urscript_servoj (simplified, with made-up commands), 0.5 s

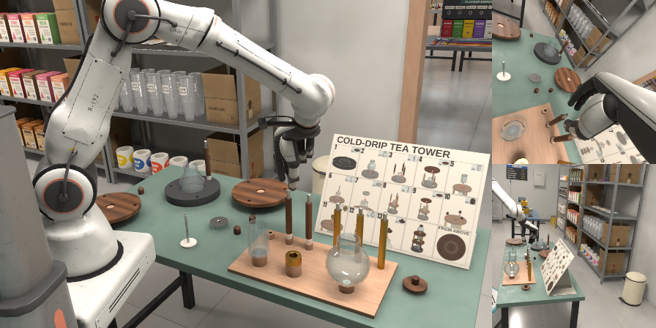R joints 60 23 102 25 70 -128, 441 -390 215, 1 0 -100, 91 41 0, 35, tips 21 38 177, 33 94 178, 9 95 178, -14 57 94, -31 55 84. Torso joints 474. Camera -640 -561 731, 89 24 -39, 23 -97 -5
servoj([1.0482, 0.3960, 1.7733, 0.4316, 1.2256, -2.2342])
rq_move(190)
set_thumb([0.021, 0.038, 0.177])
set_index([0.033, 0.094, 0.178])
set_middle([0.009, 0.095, 0.178])
set_ring([-0.014, 0.057, 0.094])
set_little([-0.031, 0.055, 0.084])
set_torso([0.474])

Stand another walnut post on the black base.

servoj([1.0454, 0.4121, 1.7900, 0.4557, 1.1907, -2.2435])
rq_move(209)
set_thumb([0.021, 0.044, 0.177])
set_index([0.033, 0.089, 0.178])
set_middle([0.009, 0.090, 0.178])
set_little([-0.030, 0.056, 0.084])
